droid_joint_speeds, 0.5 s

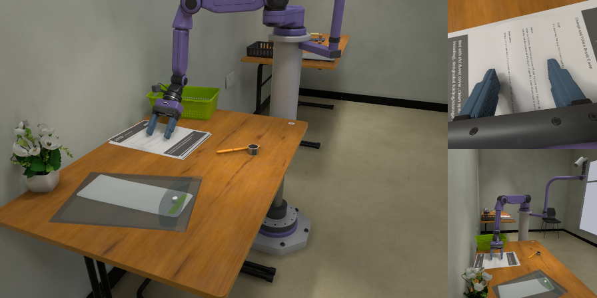R joints -32 47 87 86 118 42 8, 564 78 20, 53 47 -71, 66 -75 0, 65. Camera 775 1186 526, -34 -82 -46, -92 39 0

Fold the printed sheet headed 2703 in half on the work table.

[0.04, -0.02, -0.02, -0.01, -0.05, -0.02, 0.05, 0.23]
